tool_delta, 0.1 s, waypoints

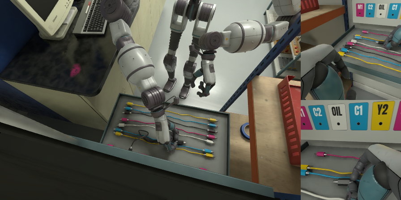R 72 737 157, 54 82 -17, -31 0 -95, 0, tips 25 48 133, 27 76 135, 9 55 87. L 190 696 413, -41 89 -21, -45 1 89, 17, tips 24 -32 133, 25 -84 135, 9 -55 93. Base. Camera 1539, -7 88 46, 100 7 0

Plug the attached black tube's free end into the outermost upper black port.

R510496485501500500501t501509496i501492497m500500499 L500500500500501500501t500500500i500499500m500500500 B500500500
